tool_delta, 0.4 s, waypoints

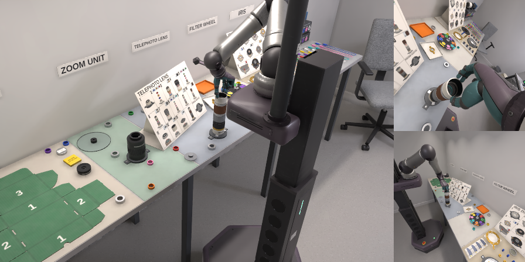R 140 818 1500, 1 100 1, 56 -2 83, 51, tips 15 13 124, 24 81 125, 6 77 126, -10 40 66, -21 39 59. Base. Camera 1056, 2 57 82, 100 -3 0

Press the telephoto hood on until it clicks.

R501501500499500504491t500505500i500495500m500498500l500500500
